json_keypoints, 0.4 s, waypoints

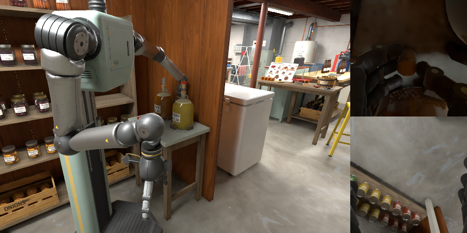R 344 -302 144, 0 0 -100, 0 100 0, 126, tips 0 -75 145, 23 74 147, 0 74 147, -23 74 147. L 261 737 37, -6 1 -100, -37 -93 1, 20, tips 0 18 144, 23 -15 146, 0 -20 147, -23 -14 146. Base. Camera 491 -758 586, -16 92 -35, 98 18 1
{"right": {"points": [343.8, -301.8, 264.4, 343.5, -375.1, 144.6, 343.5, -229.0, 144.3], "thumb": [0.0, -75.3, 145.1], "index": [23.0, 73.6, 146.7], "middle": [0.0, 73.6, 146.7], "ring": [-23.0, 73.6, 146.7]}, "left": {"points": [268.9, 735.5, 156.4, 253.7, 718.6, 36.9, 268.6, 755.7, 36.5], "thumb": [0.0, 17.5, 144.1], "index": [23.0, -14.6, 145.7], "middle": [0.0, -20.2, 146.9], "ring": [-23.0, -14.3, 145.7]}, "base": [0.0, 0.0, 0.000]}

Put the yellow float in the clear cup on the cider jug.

{"right": {"points": [343.7, -301.9, 264.5, 343.6, -375.1, 144.6, 343.6, -229.0, 144.4]}, "left": {"points": [269.1, 735.6, 187.6, 256.7, 725.7, 68.0, 265.9, 748.8, 67.8], "thumb": [0.0, 11.0, 142.8], "index": [23.0, -12.7, 145.6], "middle": [0.0, -11.4, 144.8], "ring": [-23.0, -12.6, 145.6]}, "base": [0.0, -0.1, 0.000]}
